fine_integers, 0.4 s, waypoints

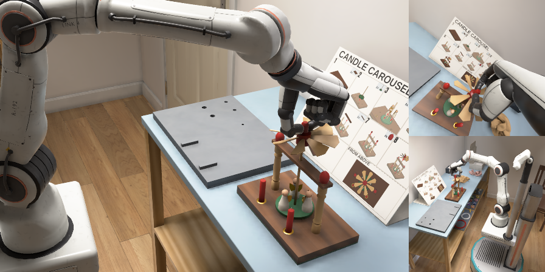R 643 -190 1053, 5 -1 -100, 99 13 5, 2, tips 26 48 154, 26 80 157, 9 64 89, -15 60 80, -31 59 73. Base. Camera 129 -967 1609, 29 80 -53, 94 -34 0
64332,-19011,105343,20362,23311,413,213,2587,4845,15396,2645,7972,15671,939,6403,8854,-1458,6046,7953,-3110,5944,7254,0,0,0

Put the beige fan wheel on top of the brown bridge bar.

64320,-18944,104447,20365,23315,420,0,2742,5928,14985,2819,6895,15115,942,6405,8846,-1489,6094,7897,-3044,5934,7258,-7,-10,0
